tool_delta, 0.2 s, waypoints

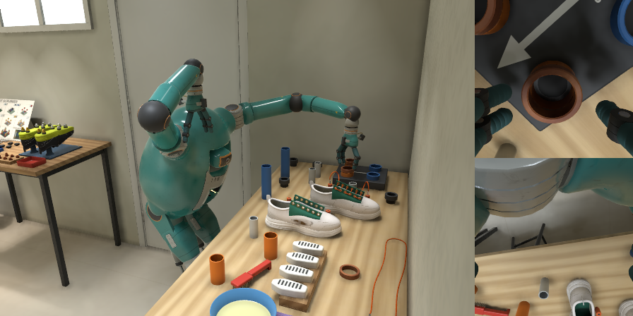R -159 366 1357, 0 100 0, 49 0 87, 126, tips 0 -75 146, 12 74 147, -12 74 147. L 493 609 1650, -1 100 1, 40 1 -92, 71, tips 0 45 145, 12 -43 147, -12 -44 146. Base. Camera 710, -1 32 95, 100 3 0

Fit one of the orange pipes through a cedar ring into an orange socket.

R500500500 L473511465500500500502t500501500i500499500m500499500 B500500500
